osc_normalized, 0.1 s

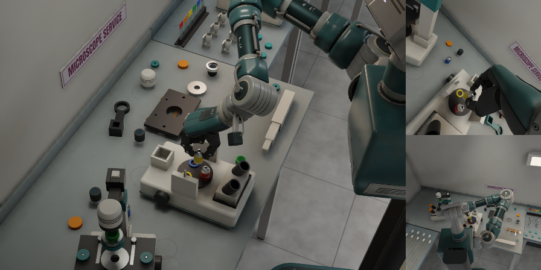R 428 -16 173, -1 -2 -100, 99 -12 0, 7, tips 16 31 124, 16 62 124, 7 45 63, -10 43 56, -22 42 51. Base. Camera 385 862 1186, 3 -68 -73, -99 -9 5

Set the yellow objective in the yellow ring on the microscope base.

[0.044, -0.012, -0.078, 0.006, 0.007, -0.071, 1.00, 0.000, 0.000, 0.000, 0.000, 0.000, 0.000, 0.000, 0.000, 0.000, 0.000, 0.000, 0.000, 0.000, 0.000, 0.000, 0.000, 0.000, 0.000]
